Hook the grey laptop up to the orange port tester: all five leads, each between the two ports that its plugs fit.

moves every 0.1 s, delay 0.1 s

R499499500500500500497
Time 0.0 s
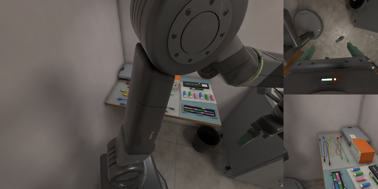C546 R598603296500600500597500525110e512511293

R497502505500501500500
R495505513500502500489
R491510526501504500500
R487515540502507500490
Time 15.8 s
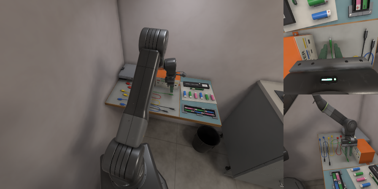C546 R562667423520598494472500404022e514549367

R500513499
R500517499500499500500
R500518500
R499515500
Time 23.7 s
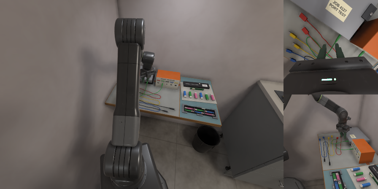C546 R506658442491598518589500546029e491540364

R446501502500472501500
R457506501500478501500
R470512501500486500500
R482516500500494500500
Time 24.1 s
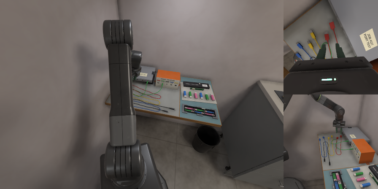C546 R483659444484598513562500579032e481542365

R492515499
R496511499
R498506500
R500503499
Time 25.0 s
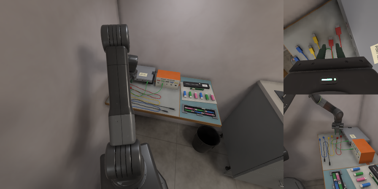C546 R478667444483598512558500582032e478547369

R500508500
R500514499
R500517499500501500500
R500517499
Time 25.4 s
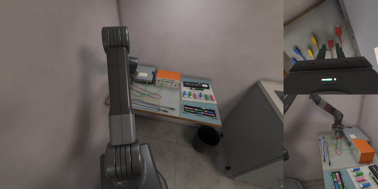C546 R478672444483598512558500582032e478549370

R500515500
R500510499
R500506499
R500502499
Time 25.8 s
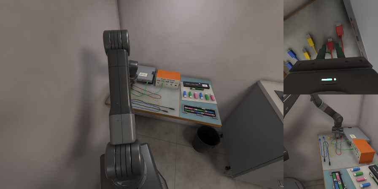C546 R478678444483598511558500581032e478553373

hold
hold
R500499499501500500468
hold
R499499499500500500500
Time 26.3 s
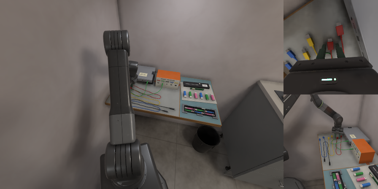C546 R478678444483598512558500581032e478553374

hold
hold
hold
R500493499
R501486499
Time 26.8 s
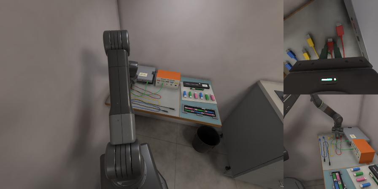C546 R478678444483598512558500581019e478552373

R503476498500502500500
R508469496500506500500
R519466492500514500500
R531469488500522500500
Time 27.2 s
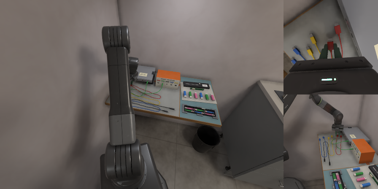C546 R480669444484598513562500579019e479547369

R542475485500529501500
R549482484501533501500
R554490484501534500500
R555497485500534499500
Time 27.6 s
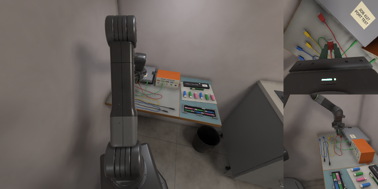C546 R497658438489598519589501547019e487537360

R555503487500534499500
R554506489501533500500
R547510494501528500500
R538514500501521499500
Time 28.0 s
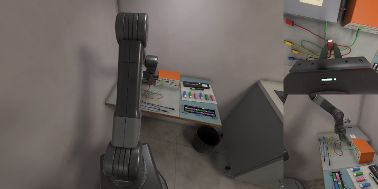C546 R521659432500597523600501496019e496536358

R525518508500512499500
R515517512
R508512512500501500500
R504506510
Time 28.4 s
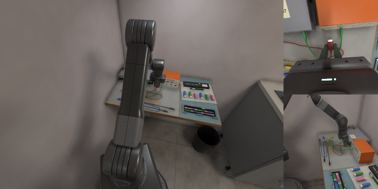C546 R534667435505597522597500476019e503544365

R502502507
R501500505
hold
hold
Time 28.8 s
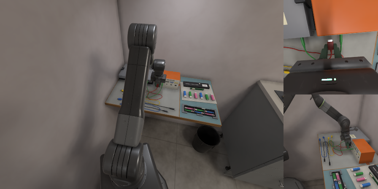C546 R535668439505597522597500475019e503546367

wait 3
R500498500
R500498502
R500499503
R500499505
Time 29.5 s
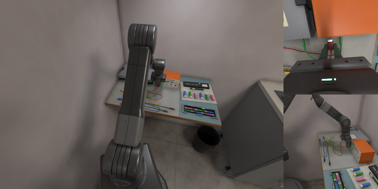C546 R536668440505597522597500475019e503546367

R501499506
R502499507
R502498509
R502498511501500499500
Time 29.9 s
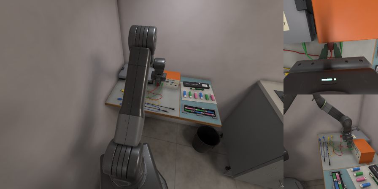C546 R536668443505598521597500475019e504548368

R503498513
R502498511
R502498510
R502498508
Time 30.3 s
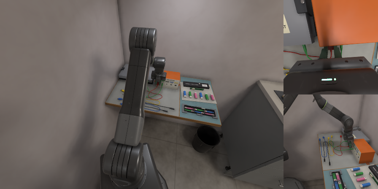C546 R537668445505598520597500475019e504550371

R501498505
R500498501
R499498499
R499498497
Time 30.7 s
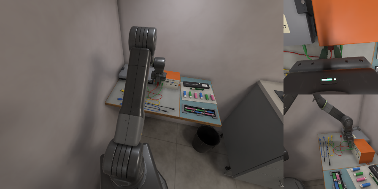C546 R537668444506598521597500475019e504549369

R499498497
hold
hold
R499498497500500500510
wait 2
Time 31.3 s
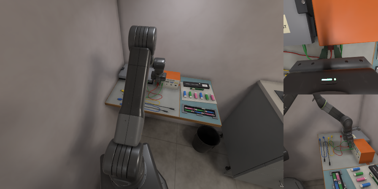C546 R536668443506597523597500475019e503548368

hold
hold
hold
R499496499
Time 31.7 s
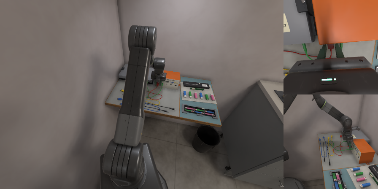C546 R536668443506597522597500475029e503548368

R499491497
R495485496500497500500
R487480497499493500500
R475481500497485499500
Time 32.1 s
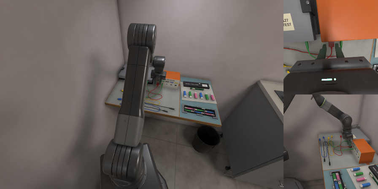C546 R535663442505597522598500478029e503545366

R461487505496477498500
R453493508496471497500
R449495510496468496500
R448496510496467496500
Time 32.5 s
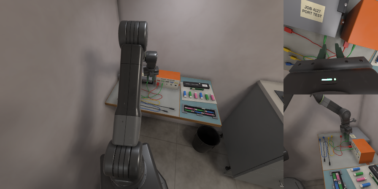C546 R518658445501598518599496516029e495543365

R448496510497467495500
R449496510498467495500
R449496511498467495500
R451497511499468495497
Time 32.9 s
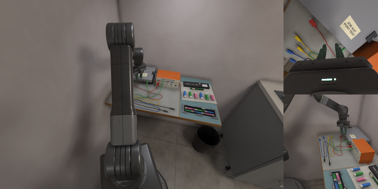C546 R495657451501599513577491563029e484545368

R453499510500471495500
R461503508501477496497
R472509506501485497497
R483511503500493499500
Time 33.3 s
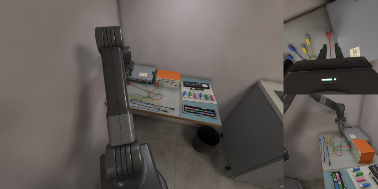C546 R476658455503599514546486588026e473548369

R492510501500498500500
R497505500
R499502499
R500501499
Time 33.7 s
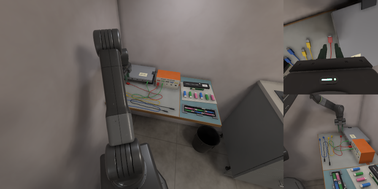C546 R473662456503599514542486590026e470551371

hold
hold
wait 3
R501499499
hold
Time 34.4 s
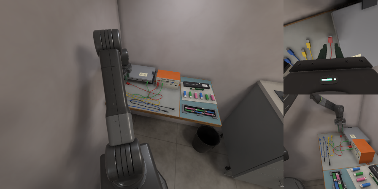C546 R473662456503599514543486589026e470552371

hold
hold
R500506500503499504500
R500513500506498508500
R501521500508498511500
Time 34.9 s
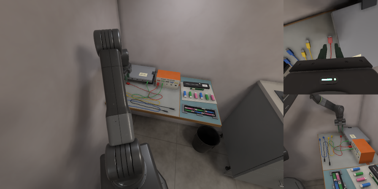C546 R473664456499599517542485589026e472551371

R501525501509498512500
R502523502507499508500
R501518502
R501512501501500501500
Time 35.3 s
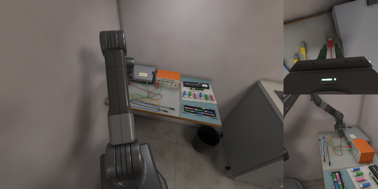C546 R473673457486595527543481589026e475554374

R501507500501500500474
R500502499500500500500
hold
hold
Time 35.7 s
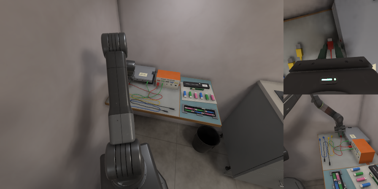C546 R474677458485595528543481588020e475556375

hold
hold
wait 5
R499494498
R499486497
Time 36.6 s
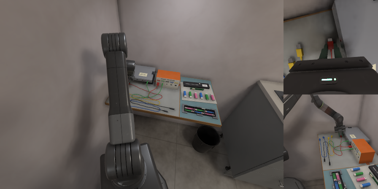C546 R473677457485595527543481588019e475556375

R500477495501504500500
R501473492500509500500
R505477490500517500500
R509485489500526501500
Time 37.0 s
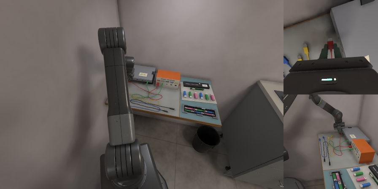C546 R474667455488595529552481584019e475550371

R512491488500532501500
R513493487500535501500
R513493487500536501500
R513493486500536501500
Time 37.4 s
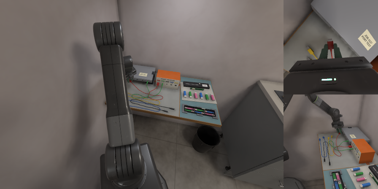C546 R479664450501595532585482549019e473544366

R513494486500537501500
R513494486500536501500
R513497489500533500500
R513501493500528500500
